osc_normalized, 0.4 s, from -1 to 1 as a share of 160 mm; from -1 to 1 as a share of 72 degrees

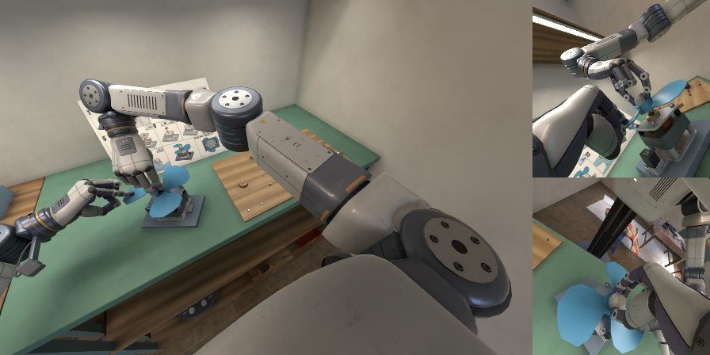R 554 5 144, 0 0 -100, -99 17 0, 22, tips 14 28 124, 24 64 126, 6 66 125, -10 40 64, -21 39 58. L 581 81 122, 15 -81 -57, -11 56 -82, 0, tips 21 -44 81, 17 -51 125, 6 -44 75, -10 -40 66, -22 -39 60. Base. Camera 114 -47 512, 55 -40 -73, -59 -81 0

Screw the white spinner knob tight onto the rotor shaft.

[0.013, 0.017, -0.031, -0.003, 0.000, -0.190, 0.87, 0.007, 0.017, -0.013, 0.001, -0.015, -0.013, 0.003, -0.009, -0.011, 0.001, -0.001, -0.021, -0.003, 0.001, -0.020, -0.002, 0.001, -0.010, 0.000, 0.000, 0.000, 1.00, 0.000, 0.000, 0.000, 0.000, 0.000, 0.000, 0.000, 0.000, 0.000, 0.000, 0.000, 0.000, 0.000, 0.000, 0.000, 0.000, 0.000, 0.000]
